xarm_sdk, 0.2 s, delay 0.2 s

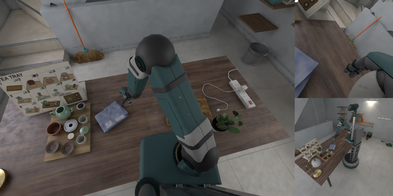R 443 322 93, 0 1 -100, 79 62 1, 96, tips 16 -12 123, 21 106 124, 4 107 125. Base. Head 0 60. Camera 7 173 848, 50 0 -87, 0 -100 0
arm.set_servo_cartesian([442.9, 322.3, 92.8, 179.7, -0.2, 128.1])
arm.set_gripper_position(850)
arm.move_thumb(15.5, -11.8, 122.9)
arm.move_index(21.4, 105.8, 124.1)
arm.move_middle(3.9, 106.8, 124.9)
base.move(0.0, 0.0, 0.0)
head.move(0.1, 60.0)

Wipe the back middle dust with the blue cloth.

arm.set_servo_cartesian([443.1, 322.2, 92.8, 179.7, -0.2, 128.1])
arm.move_thumb(15.6, -11.9, 122.8)
arm.move_index(21.3, 105.5, 124.1)
arm.move_middle(3.6, 107.3, 124.9)
base.move(13.9, 0.3, 3.0)
